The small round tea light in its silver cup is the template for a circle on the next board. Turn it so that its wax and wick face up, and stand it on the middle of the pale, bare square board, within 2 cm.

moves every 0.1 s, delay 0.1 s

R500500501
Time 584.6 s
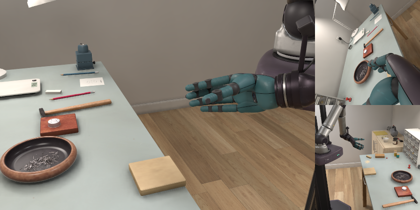C524 R515554384403516482486524596096t515488623i521606624m504606625r487607622l472604602e560462399

Rm500498500
Ri498500500m500481499r500489501l500498501
R501499501i496500500m500456485r500458494l502476507
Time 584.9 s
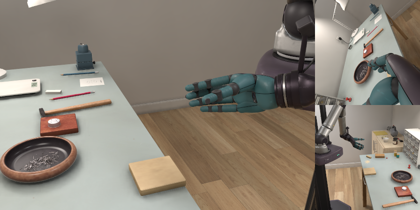C524 R515554384403516482486524596096t515488623i521606624m504604625r487606622l472604602e560462399

R501499501i495500500m502446462r502437467l506446496
Rm502461457r503452448l507440467
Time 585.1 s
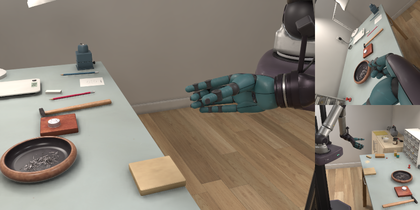C524 R515554384403516482486524596079t515488623i517606624m504559607r488560612l475574609e560462399

Ri498500500m502484471l504464455
Rl501491467
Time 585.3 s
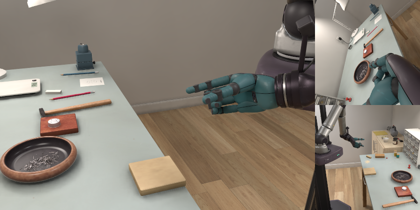C524 R515554384403516482486524596071t515488623i516604624m506544581r490540574l479537575e560462399

Rm500499494l500501488
Rt500501500i500499500m500500495r500500495l501501494
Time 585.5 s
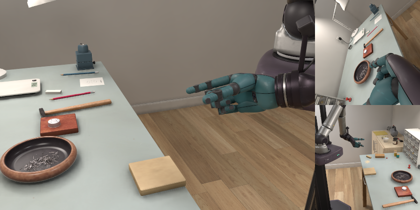C524 R515554384403516482486524596071t515488623i515605624m506543578r490540570l478538563e560462399

R494500506503501500500t500512501i500489501
R484502514509503499500t500515501i500487501
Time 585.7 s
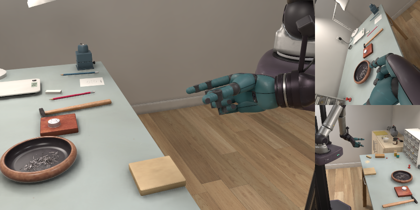C524 R515554384403516482486524596069t515489623i515604624m506543575r490540568l479539561e560462399

R473504523516506498500t500514501i500485501
R464506530523508496500t500509500i500493500
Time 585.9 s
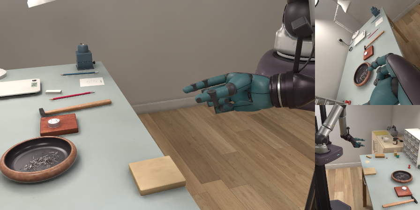C524 R511554387403518486489517598050t515502624i515591625m506543574r490540566l479539560e558463399

R459508534529509494500t500511500i500488500m500500499r500501499l500500499
R455509537534509492500t500505500i500496500m500500501r500501500l500501500
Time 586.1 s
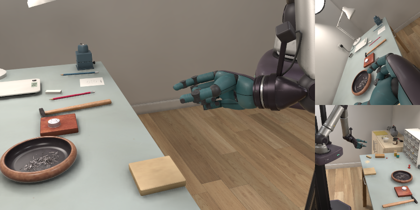C524 R505556392403522494494502600041t515508624i515585625m506543574r490540566l479539559e554466399

R454510537537509490500t500513499i500487499m500500499r500500499l500500499
R454511538538509487500t500499500i500501500m500500501r500500501l500500501
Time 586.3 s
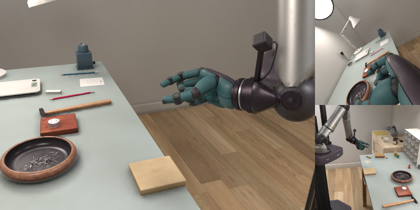C524 R497558398404527504499482598033t515513624i515580625m506543574r490540566l479539559e550469398

R454511537538507485500t500497500
R454512538538506483500
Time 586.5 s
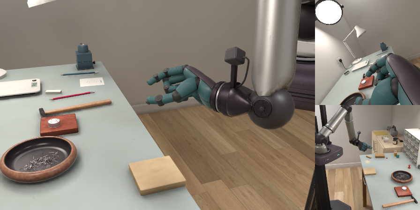C524 R490560404407533514501462593035t515512624i515581625m506543574r490540566l479539560e545473398

R454513538538504482500
R453515539537502480500
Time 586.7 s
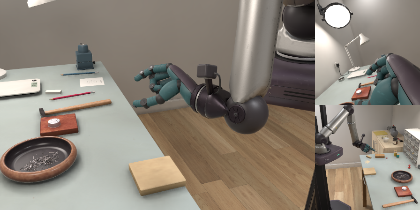C524 R482562411411538524498444583038t515510624i515583625m506543575r490540567l479539560e541477398

R452516540536500478500
R451517541535498477500e478520505
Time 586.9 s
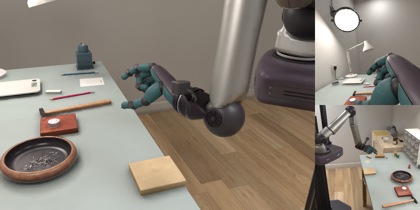C524 R475565417416542533491429570038t515510624i515583625m506543575r490540567l479539560e537480399

R451518541534495476500e480519506
R451519540533493475500e480518507
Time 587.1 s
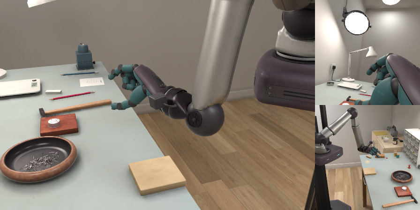C524 R467568424421546540480419555038t515510624i515583625m506543575r490540567l479539560e533483400

R452520540532491475500e480517509
R453521539532489474500
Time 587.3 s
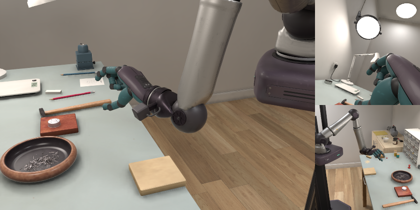C524 R459571431426549546467414538038t515510624i515583625m506543575r490540567l479539560e530486401

R454522539531487474500
R456523538530486474500
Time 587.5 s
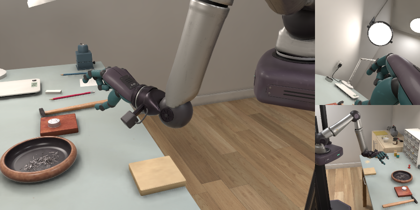C524 R451575437430551550452414521038t515510624i515583625m506543575r490540567l479539560e527488403

R458523536530485474500
R460523535529483474500
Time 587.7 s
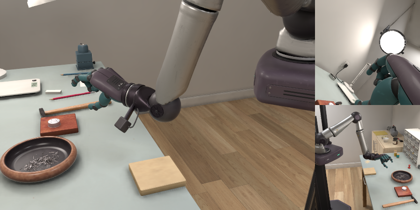C524 R444579443433552554440420503038t515510624i515583625m506543575r490540567l479539560e524491405

R463523533529482474500
R465523531528481475500
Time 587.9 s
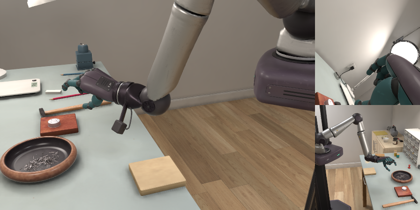C524 R437583448436553556430431484038t515510624i515583625m506543575r490540567l479539560e521493407

R467523530528481475500
R469524529528480475500
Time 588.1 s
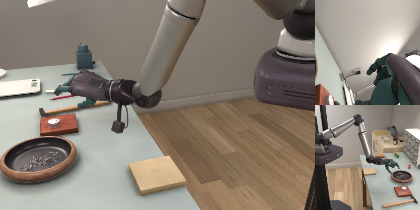C524 R432586453437552558424445467038t515510624i515583625m506543575r490540567l479539560e519495410

R470525527527480475500
R472526526527481476500
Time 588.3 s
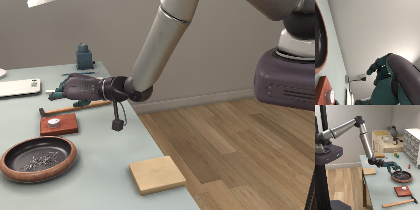C524 R427590458438552559422462451038t515510624i515583625m506543575r490540567l479539560e516498412

R475526524525482478500
R478526522522484481500
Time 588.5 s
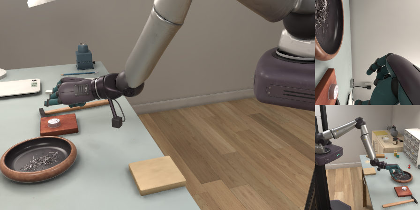C524 R422595462439551560423480439038t515510624i515583625m506543575r490540567l479539560e514500415

R482525519516488485500
R486525516510493491500
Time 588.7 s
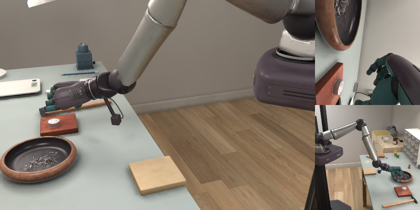C524 R419599465439550561427494432038t515510624i515583625m506543575r490540567l479539560e512503418

R490519511
R495512506
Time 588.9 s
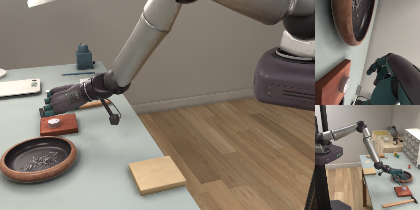C524 R417602467439550561429499430038t515510624i515583625m506543575r490540567l479539560e511505420

R498504503500499499500
hold
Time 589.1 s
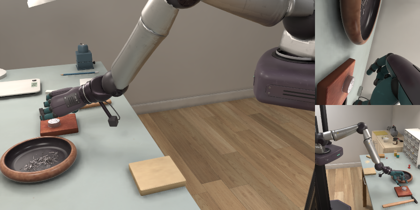C524 R416604468439550562429500429038t515510624i515583625m506543575r490540567l479539560e510507421

hold
hold
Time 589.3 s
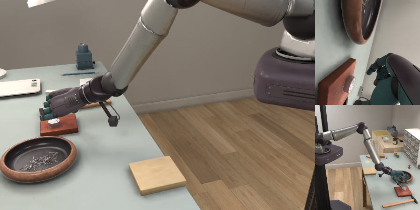C524 R416604468439550561429500429038t515510624i515583625m506543575r490540567l479539560e509508422

R501500500t500502500i500499500
R500505502t500505500i500495500m500500499r500500499l500500499
R498512505t501516499i501484499m500500497r500500497l500500498
